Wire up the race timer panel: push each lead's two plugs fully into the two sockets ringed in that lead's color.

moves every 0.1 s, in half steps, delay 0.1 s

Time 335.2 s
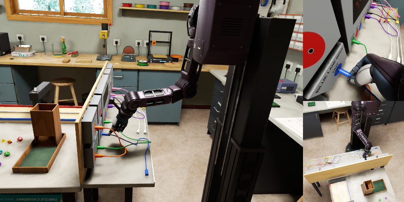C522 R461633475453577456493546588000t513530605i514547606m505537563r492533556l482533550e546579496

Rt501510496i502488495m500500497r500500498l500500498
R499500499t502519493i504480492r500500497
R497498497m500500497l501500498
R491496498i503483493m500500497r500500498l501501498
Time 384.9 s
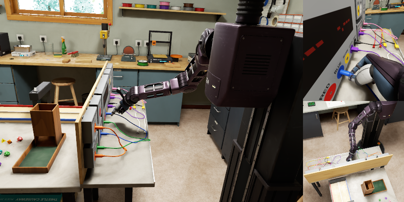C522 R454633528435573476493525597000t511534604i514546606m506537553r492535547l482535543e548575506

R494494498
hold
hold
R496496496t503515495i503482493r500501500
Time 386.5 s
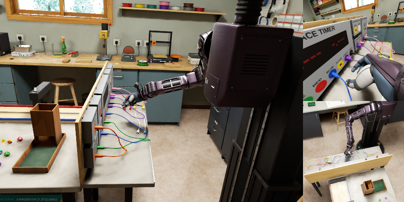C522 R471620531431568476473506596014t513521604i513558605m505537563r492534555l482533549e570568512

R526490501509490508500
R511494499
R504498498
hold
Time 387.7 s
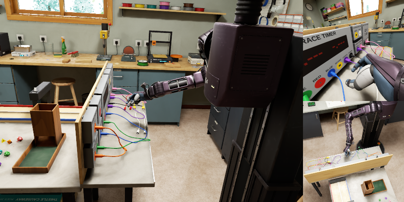C522 R476618531430567475467500594014t513521604i513558605m505537563r492534555l482533550e577566512

R500498497
R500498494
B500499500
R499500492 B500497500
R499500492 B500496500
R501500490 B500496500
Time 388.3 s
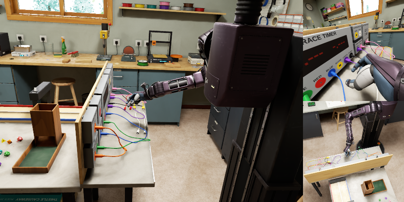C522 R476618531430567475467500594014t513521604i513558605m505537563r492534555l482533550e577567512

R499500489 B500495500
R500498484 B500494500
R499500483 B500493500
R502500483 B500493500
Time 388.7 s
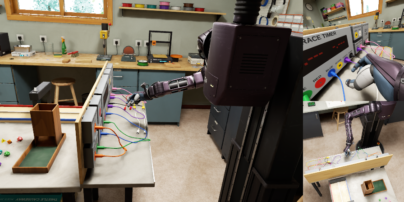C522 R476618531430567475467500594014t513521604i513558605m505537563r492534555l482533550e578567513

R502500480 B500492500
R502498480 B500491500
R500500479 B500490500
R500500476 B501490500
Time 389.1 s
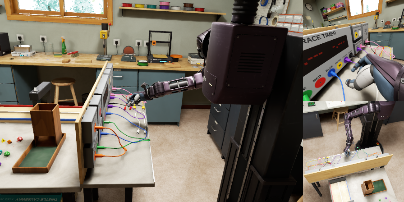C522 R476618531430567475467500594014t513521604i513558605m505537563r492534555l482533550e579569515

R501500474 B501490500
R501498472 B500489500
R501498472 B500488500
R502500470 B500487500
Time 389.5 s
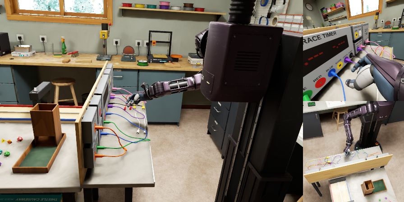C522 R476618531430567475467500594014t513521604i513558605m505537563r492534555l482533550e579571517

R501500472e502506494 B500486500
R501500469 B500486500
R502500467 B500486500
R502500464 B500485500
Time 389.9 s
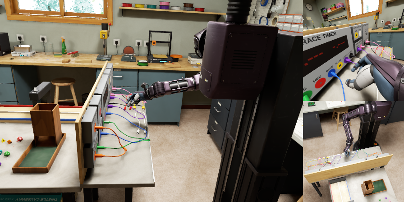C522 R476618531430567475467500594014t513521604i513558605m505537563r492534555l482533550e580573521

R502498464 B500484500
R502500464 B501484500
R502502464 B501484500
R501500463 B500484500
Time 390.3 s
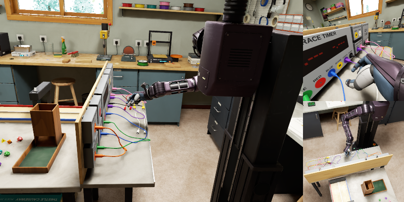C522 R476618531430567475467500594014t513521604i513558605m505537563r492534555l482533550e580576524

R502498462 B500483500
R503498460e503510487 B500483500
R503500463e502510489 B500483500
R502500462 B500483500
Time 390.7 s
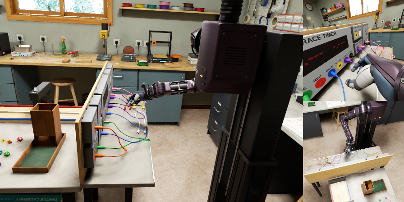C522 R476618531430567475467500594014t513521604i513558605m505537563r492534555l482533550e581579528

R502500459 B500482500
R500500460 B500482500
R502500462 B501482500
R503500460 B501483500
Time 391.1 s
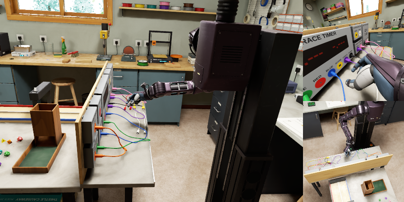C522 R476618531430567475467500594014t513521604i513558605m505537563r492534555l482533550e581582531

R502500459 B500483500
R502500459 B500483500
R503500460e499510483 B500482500
R503500463e500508484 B500482500
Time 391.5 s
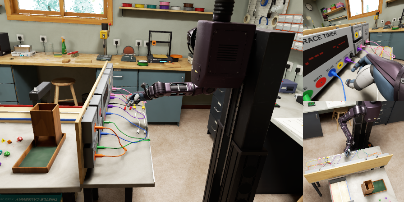C522 R476618531430567475467500594014t513521604i513558605m505537563r492534555l482533550e581585533

R501500463 B500483500
R502500462 B501483500
R502500462 B501483500
R502500462 B500483500
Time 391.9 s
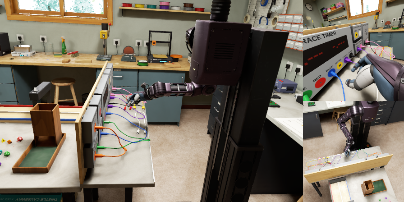C522 R476618531430567475467500594014t513521604i513558605m505537563r492534555l482533550e580587536

R502500464 B500484500
R503498463 B500484500
R503500463 B500484500
R501500466e499506483 B500485500
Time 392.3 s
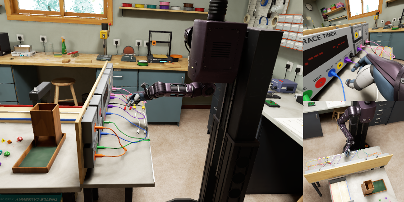C522 R476618531430567475467500594014t513521604i513558605m505537563r492534555l482533550e580590537

R501500466e498506485 B501486500
R501500469 B501486500
R501500469 B500486500
R501500472 B500487500
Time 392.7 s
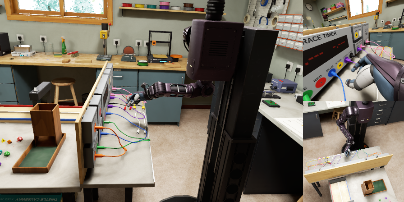C522 R476618531430567475467500594014t513521604i513558605m505537563r492534555l482533550e579591539

R503500473 B500488500
R503500473 B500489500
R501500472 B500489500
R501500474 B500489500
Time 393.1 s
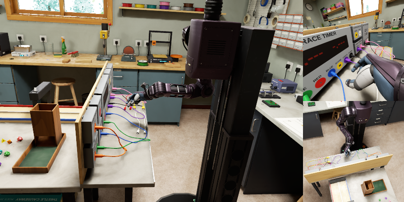C522 R476618531430567475467500594014t513521604i513558605m505537563r492534555l482533550e579593540

R500500479 B500490500
R500500479 B500491500
R500500479 B500492500
R500500482 B500492500
